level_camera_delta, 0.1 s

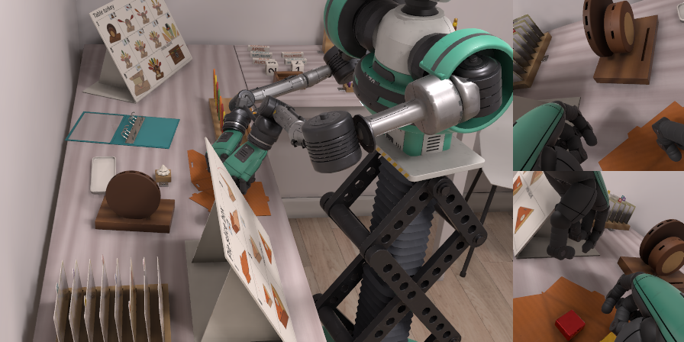R -9 947 1582, 17 92 -36, -58 -20 -79, 25, tips 16 19 106, 16 74 108, 7 43 74, -10 40 66, -22 39 60. L 1 907 1489, 3 98 20, 76 -15 63, 17, tips 17 -24 107, 17 -70 108, 6 -44 74, -10 -40 66, -21 -39 59. Base. Camera 978, 3 50 87, 100 -5 0

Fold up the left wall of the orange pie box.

R500500500500500500501t500499500i500501500m500500500r500500500l501500499 L500513500500500500501t500500500i500501500m500499500r500500500l500500500 B500500500
